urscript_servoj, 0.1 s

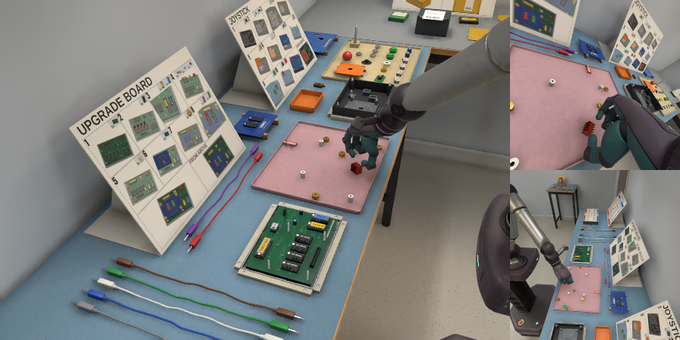R joints -49 20 -69 129 12 10 17, 438 -122 32, 0 1 -100, 76 -65 0, 17, tips 17 24 106, 17 69 108, 6 43 74, -10 41 66, -21 39 59. Torso joints 596. Base. Camera 276 859 693, 33 -75 -57, -92 -39 -3
servoj([-0.8585, 0.3453, -1.1964, 2.2522, 0.2147, 0.1744, 0.2946])
rq_move(210)
set_thumb([0.017, 0.024, 0.106])
set_index([0.017, 0.069, 0.108])
set_middle([0.006, 0.043, 0.074])
set_ring([-0.010, 0.041, 0.066])
set_little([-0.021, 0.039, 0.059])
set_torso([0.596])
set_base([0.000, 0.000, 0.0000])

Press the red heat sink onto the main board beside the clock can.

servoj([-0.8227, 0.3467, -1.1606, 2.2529, 0.2192, 0.1631, 0.2839])
rq_move(208)
set_middle([0.006, 0.044, 0.074])
